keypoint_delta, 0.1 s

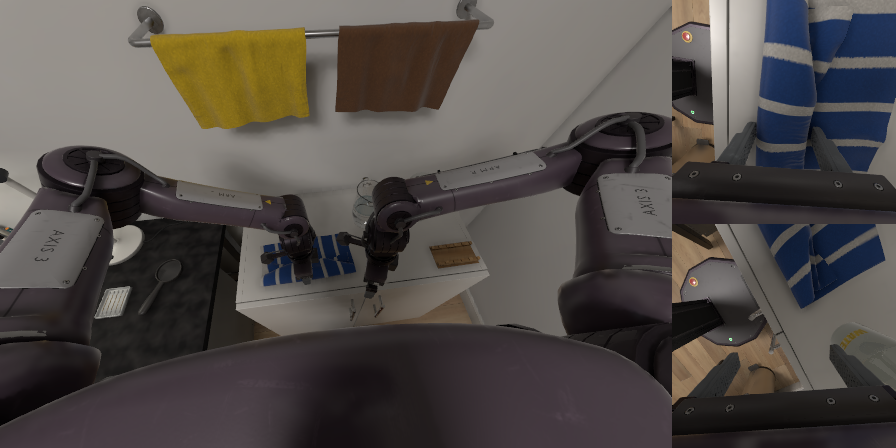R 98 584 215, -1 100 0, 23 1 97, 110. L -96 675 259, -1 100 0, -19 0 98, 67. Base. Camera 1042, 0 84 54, 100 0 0

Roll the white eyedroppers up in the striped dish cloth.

R500500500 L499501501502499494500499502 B500500500
